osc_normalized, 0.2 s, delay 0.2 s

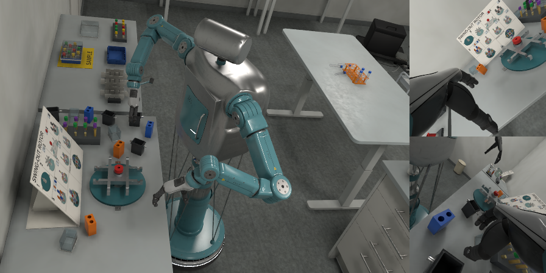R 287 -264 110, 0 1 -100, 44 90 1, 56, tips 15 11 124, 21 83 126, 4 82 125. L 380 351 204, 0 0 -100, -94 34 0, 96, tips 15 10 124, 21 -102 125, 4 -103 125. Base. Camera 894 1137 1329, -46 -61 -64, -87 47 18

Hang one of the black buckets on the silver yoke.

[-0.044, -0.083, -0.037, -0.009, -0.008, 0.011, -0.17, 0.000, 0.000, 0.000, 0.000, 0.000, 0.000, 0.000, 0.000, 0.000, 0.000, 0.000, 0.000, 0.000, 0.000, 0.000, -1.00, 0.000, 0.000, 0.000, 0.000, 0.000, 0.000, 0.000, 0.000, 0.000, 0.000, 0.000, 0.000]
